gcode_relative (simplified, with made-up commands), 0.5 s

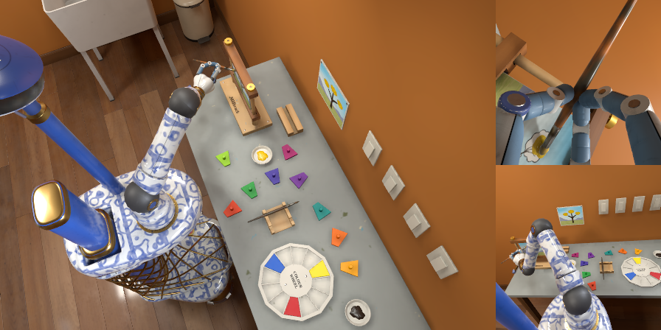R 473 507 994, 71 70 -10, 0 14 99, 4, tips 0 -13 145, 5 7 143, -5 7 142. Base. Camera 310 -584 2285, 9 42 -90, 93 -36 -8

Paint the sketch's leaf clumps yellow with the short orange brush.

G91 G1 X-0.3 Y-4.1 Z-13.4 A0.0 B0.0 C0.0 S5.9
